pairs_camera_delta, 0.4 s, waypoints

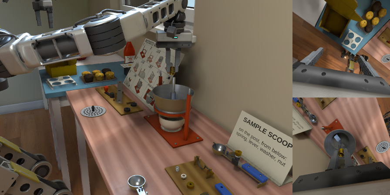R 88 -99 881, -1 92 39, -100 1 -3, 16. L -527 -379 1365, -1 92 39, 74 27 -61, 110. Base. Camera 494, 1 -92 -39

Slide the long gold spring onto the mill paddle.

R: position x=+8 y=+5 z=+13 grip=-16 | L: position x=+0 y=+0 z=+0 | base forward=+0 left=+0 turn_left=+0.0
